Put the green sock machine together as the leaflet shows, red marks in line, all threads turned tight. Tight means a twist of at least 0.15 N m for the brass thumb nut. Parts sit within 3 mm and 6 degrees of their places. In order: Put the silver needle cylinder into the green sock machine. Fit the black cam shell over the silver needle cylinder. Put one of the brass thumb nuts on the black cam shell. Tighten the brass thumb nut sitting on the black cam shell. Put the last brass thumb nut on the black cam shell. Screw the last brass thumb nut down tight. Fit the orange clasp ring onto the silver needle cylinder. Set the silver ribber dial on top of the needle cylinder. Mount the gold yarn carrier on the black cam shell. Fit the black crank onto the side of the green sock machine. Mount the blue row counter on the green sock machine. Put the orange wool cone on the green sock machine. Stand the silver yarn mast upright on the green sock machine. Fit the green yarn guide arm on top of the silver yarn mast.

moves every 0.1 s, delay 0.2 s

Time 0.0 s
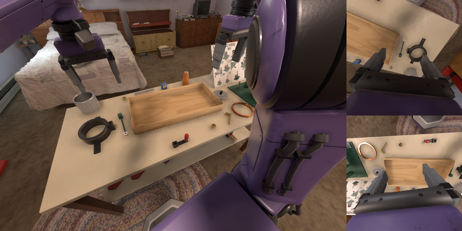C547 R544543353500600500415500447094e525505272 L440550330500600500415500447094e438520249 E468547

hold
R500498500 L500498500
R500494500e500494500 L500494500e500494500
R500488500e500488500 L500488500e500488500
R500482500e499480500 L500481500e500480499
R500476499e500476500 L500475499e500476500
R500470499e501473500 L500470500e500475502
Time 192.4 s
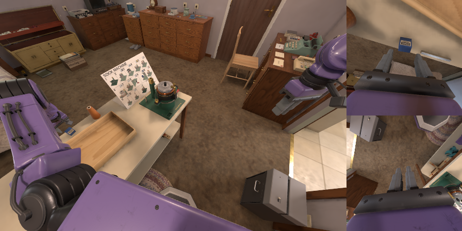C552 R597583319500600500401500484014e617537237 L322658348469594513460500408059e393553306 E518552

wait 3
L500504500
L500509501
L499519501
L497526501499499501500
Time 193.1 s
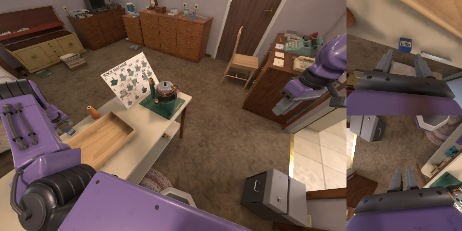C552 R596583319500600500401500484014e617537238 L322659349469594514460500408059e393553306 E518552

L496528501
L496526501
L497519500
L499512500501500500500
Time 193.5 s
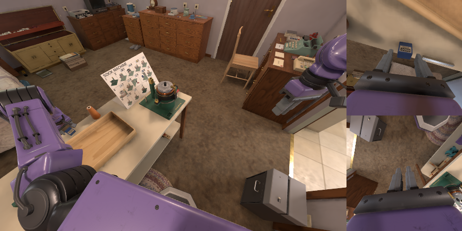C552 R596583319500600500401500484014e617537238 L321667349468594513461499408059e392560307 E518552

hold
L500502500
hold
hold
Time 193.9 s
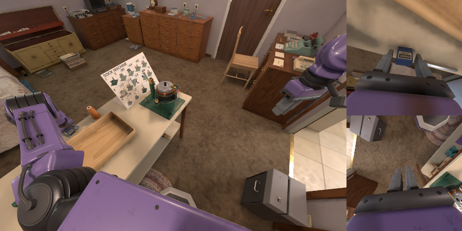C552 R597583319500600500401500484014e617537238 L320672349468594513461500408059e391565307 E518552

hold
L500499500500500500460
L500499500500500500460
L500499500500500500460
L500500500500500500490
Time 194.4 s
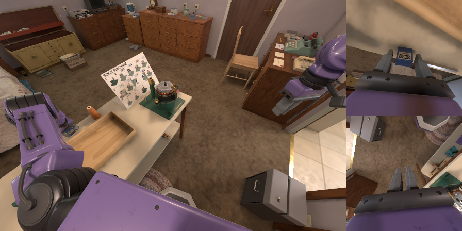C552 R597583319500600500401500484014e617537238 L320672349468594513461500408059e391566307 E518552

L500500500500500500490
L500500500500500500490
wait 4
L501493500
L505484501
L517471504
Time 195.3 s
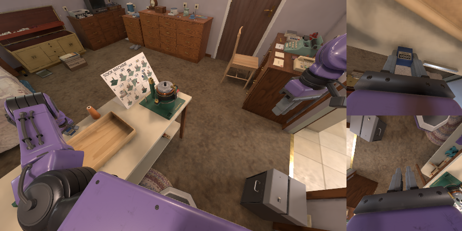C552 R596583319500600500401500484014e617537238 L320672349468594513461500408039e391566307 E518552

L532461506500501499500
L549455509499502498500
L560455511499502498500
L568460513499502498500
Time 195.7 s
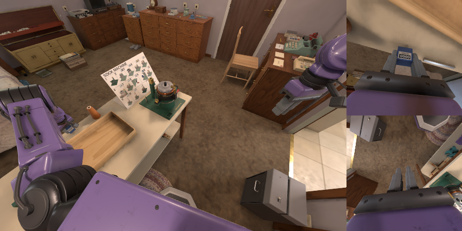C552 R597583319500600500401500484014e618537238 L325665350469594514461500408039e395557308 E518552

L572466513499502498500
L575474514499502498500
L578480514499502498500
L580484515499502498500
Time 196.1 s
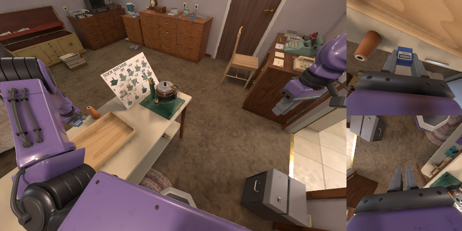C552 R596583319500600500401500484014e617537238 L346650354471595514458501409039e409539310 E518552

L581486515498502498500
L581487515498503498500
L582488515
L581489515499503499500
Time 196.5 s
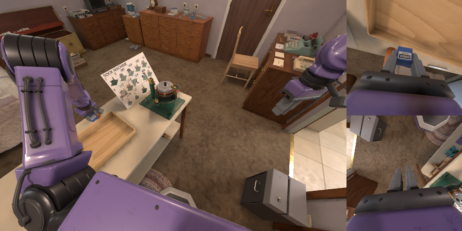C552 R596583319500600500401500484014e617536238 L376643360473595514456501410039e433529312 E518552

L581488515
L581488515499503500500
L581488516
L580488516499503500500
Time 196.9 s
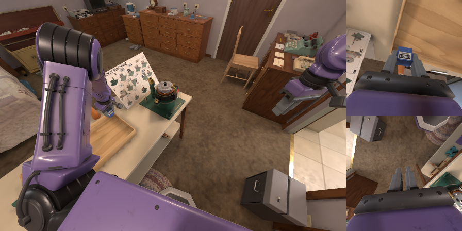C552 R596583319500600500401500484014e617536238 L400640365474596514454500411039e448527310 E518552

L579488516
L579487517500503500500e536504484
L579488517500503501500e523501487
L579487518501503501500e512500492
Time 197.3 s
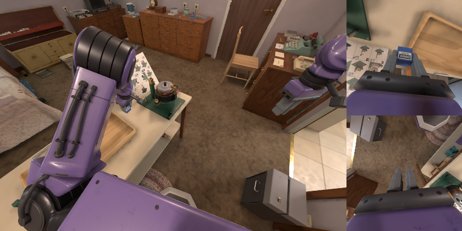C552 R596583319500600500401500484014e617537238 L427635370474595514451499413039e467527305 E518552

L578489519501503501500e505501498
L577494519501502501500e502507505
L575503519501502501500e500515513
L572516519502502501500e501526520
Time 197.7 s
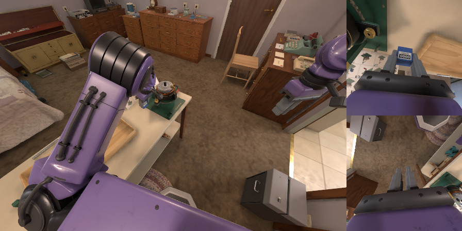C552 R596583319500600500401500484014e617537238 L454631376473595515448499414039e474528301 E518552

L567528519502502501500e504537523
L554543515502502501500e507546524
L539554511
L522561506
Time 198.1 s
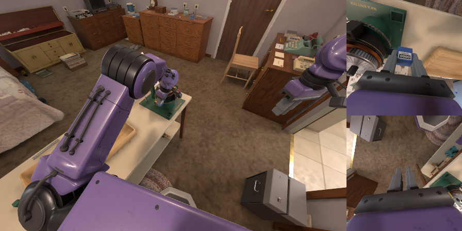C552 R596583319500600500401500484014e617537238 L479635383471594517446498416039e474536307 E518552

L510560503501501499500
L502549500
L500534499
L499518499
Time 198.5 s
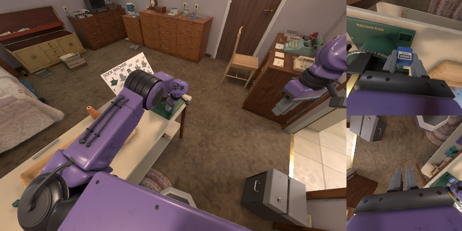C552 R596583319500600500401500484014e617537237 L490654386470594518445499416039e477554313 E518552

hold
hold
L499500500
hold
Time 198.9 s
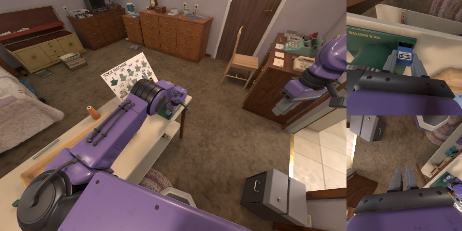C552 R596583319500600500401500484014e617537238 L490663386471594519445500417039e478560315 E518552

hold
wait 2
L500503500
L500507500
L500512499
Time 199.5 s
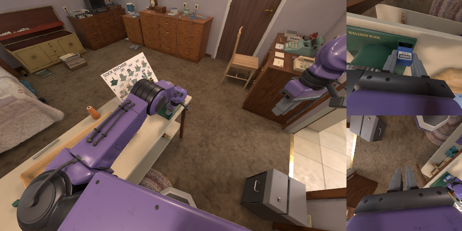C552 R596583319500600500401500484014e617537238 L490663386471594519445500417039e478560315 E518552

L499514499501500500500
L500514500
L500513500
L499512500
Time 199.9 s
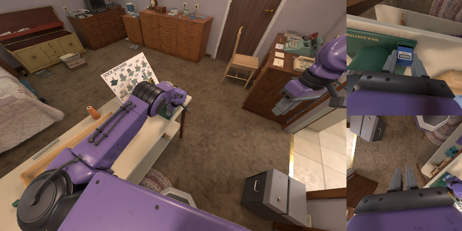C552 R596583319500600500401500484014e617537238 L490666386471594519445500417039e478563315 E518552

L500508500
L500504500
hold
hold
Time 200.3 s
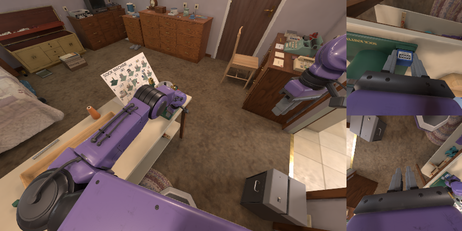C552 R596583319500600500401500484014e617537238 L489670386471594519445500417039e478566315 E518552

hold
L500502500500499500513
L499501500
hold
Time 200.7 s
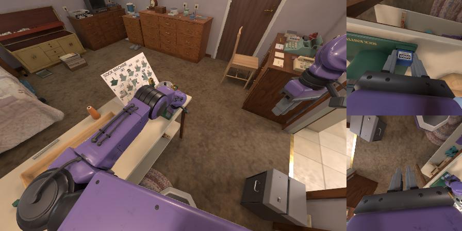C552 R596583319500600500401500484014e617537238 L490670386471594519445500417042e479566315 E518552

hold
hold
hold
hold
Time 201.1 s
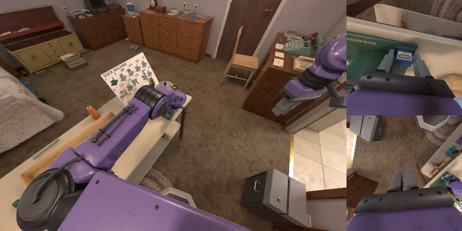C552 R596583319500600500401500484014e617537238 L489670386471594519446500416052e479566315 E518552

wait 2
L503493498
L505484497
L509470494e498473497
L511458493e496464495
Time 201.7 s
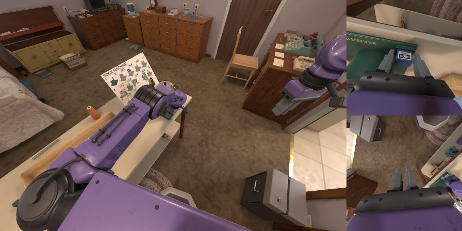C552 R596583319500600500401500484014e617537237 L490668385471594519446500416052e479564315 E518552

L510444493e490455494
L507433495e489451491
L504425497e487450488
L501420499499500500500
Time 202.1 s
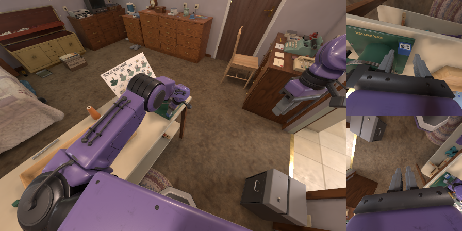C552 R596583319500600500401500484014e617536238 L493654383471594520446501416052e478555313 E518552

L500418499
L499418499
L499423500
L500431500
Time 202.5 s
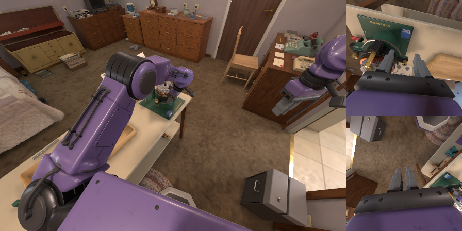C552 R596583319500600500401500484014e617537238 L494627383471594519445501416052e474538309 E518552

L500448500
L500465500
L499483500
hold
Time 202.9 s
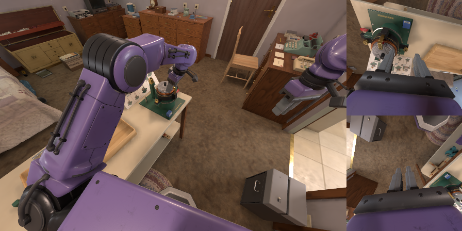C552 R596583319500600500401500484014e617537238 L494605383471594519445500416052e470528303 E518552

hold
hold
hold
L498500499499502500500e494499502
L494501496495506500500e488498504
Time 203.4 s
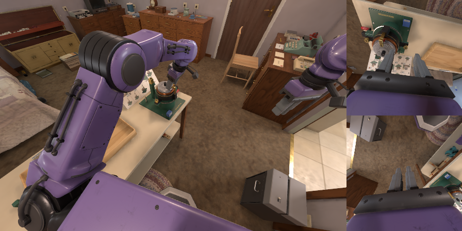C552 R596583319500600500401500484014e617537238 L494602383471594519445500416052e470527303 E518552

L487502491490512500500e479495507
L481502485485519500500e470494509
L477501480481527499500e459492510
L475498475478536497500e449493510
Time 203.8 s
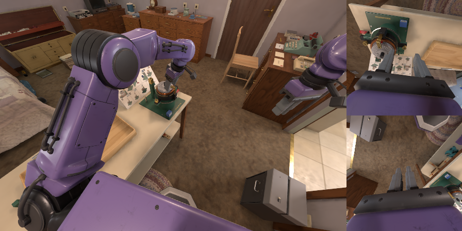C552 R596583319499600500401500484014e617537238 L491603381472595515438494421052e466526304 E518552

L475493472476543495500e441494509
L476488471477550492500e435498507
L477482471480554490500e431501504
L478476474485556488500e429506500
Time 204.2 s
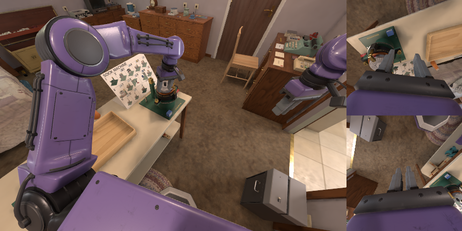C552 R596583319499600500401500484014e617537238 L483602373479598500411481458052e451523307 E518552

L478471477490556488500e432509496
L479469481495553488500e437513493
L480470485499548490500e445515492
L482473489502541491500e454515492
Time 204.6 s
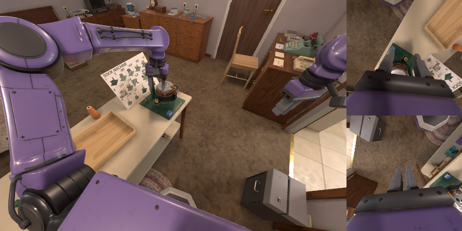C552 R596583319499600500401500484014e617537238 L476594364490599494403492524052e427524307 E518552

L484477493503532494500e465513492
L488484496503522496500e476510494
L493491498502512498500
hold
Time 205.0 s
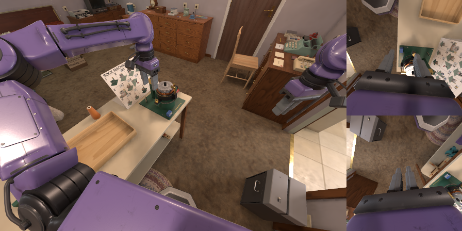C552 R597583319500600500401500484014e617537238 L469584360499600499426500567052e408530304 E518552

hold
hold
L491505503501495501508
L478512506502489501500
L458523512503480501500
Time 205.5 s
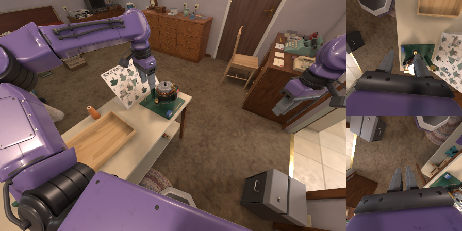C552 R596583319500600500401500484014e617537238 L468583360500600500429500571052e406531303 E518552

L443531517504472501500e468519489
L432536520505467501500e465524488
L429538520506465502500e465527486
L428538520507466502500e468527486
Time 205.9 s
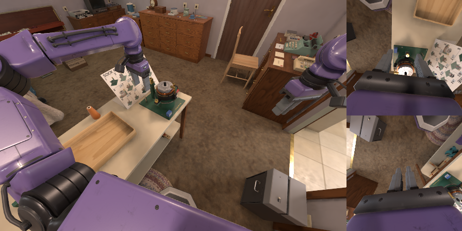C552 R596583319499600500401499484014e617537238 L457589364499600503417497555060e400534301 E518552

L428538519507466502500e472527486
L427537518507466502500e474528486
L426537517506466502500e478528488
L426537517507466502500e481527489
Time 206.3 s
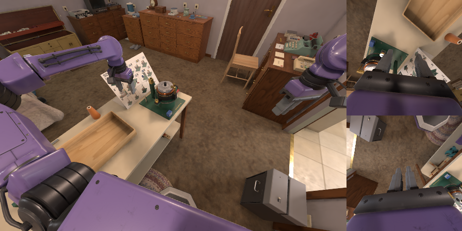C552 R597583319500600500401500484014e617537238 L433602371495599509402493518060e389543296 E518552

L426537516507466503500e485525491
L425536515507466503500e488524493
L425536514507466503500
L424536513508467502500
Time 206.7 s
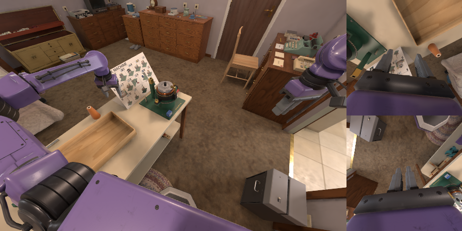C552 R597583319500600500401500484014e617537238 L408615376488598513403492477060e382553292 E518552

L424536512508467503500
L424536511508467503500
L425534511508468503500
L430532510508470503500
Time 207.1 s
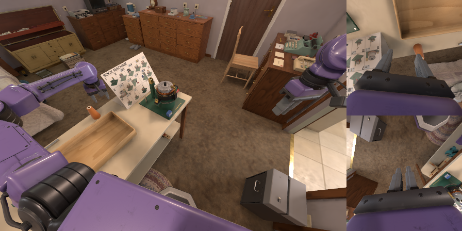C552 R597583319500600500401500484014e617537238 L379629381480597515423493437060e380559292 E518552

L437528509508474503500
L452521506506480502500
L468513505505486502500
L484505503
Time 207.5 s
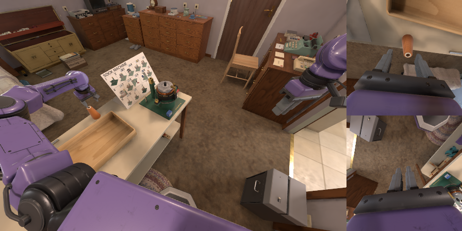C552 R596583319500600500401500484014e617537238 L358639384473595514446497416060e383560297 E518552

hold
hold
hold
hold
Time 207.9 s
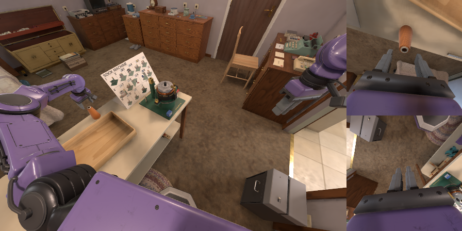C552 R596583319500600500401500484014e617537238 L350643385469594514457500410060e385562300 E518552

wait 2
L500504501
L499510501
L498519501
L496526501
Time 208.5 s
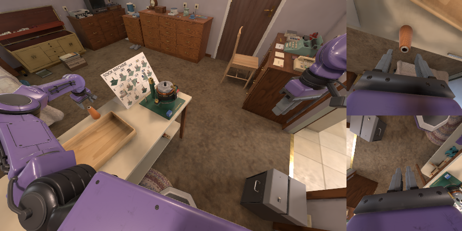C552 R596583319500600500401500484014e617537238 L350643385469594515457500410060e385562301 E518552

L496528501
L496526502
L498519501
L499512501
